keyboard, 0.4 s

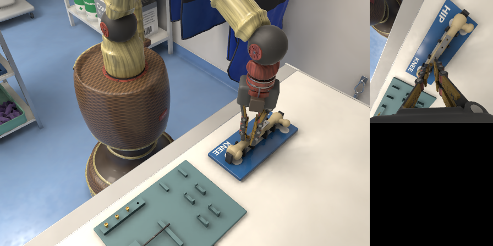R 175 652 592, 0 100 0, 98 0 -20, 14. Base. Camera 730, 0 72 70, 100 0 0

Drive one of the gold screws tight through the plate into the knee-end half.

> d4 w1 q32
